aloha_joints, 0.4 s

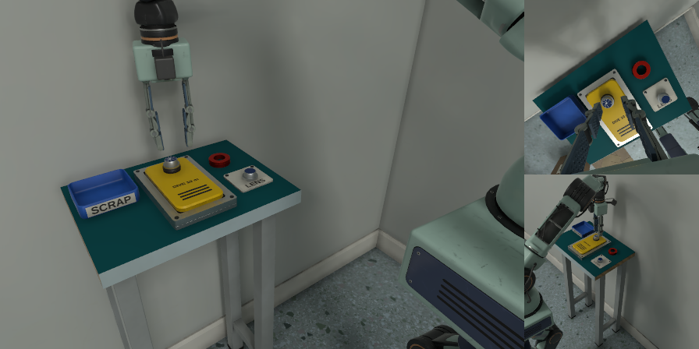R joints -6 54 39 70 -33 67 -122, 579 277 101, -1 0 -100, -21 -98 0, 44. Torso joints 307. Camera -88 455 406, 75 -43 -51, -50 -87 0
[-0.103, 0.944, 0.678, 1.217, -0.582, 1.178, -2.132, 0.32, 0.307]

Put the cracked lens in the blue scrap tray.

[-0.126, 0.957, 0.675, 1.206, -0.584, 1.172, -2.116, 0.32, 0.307]
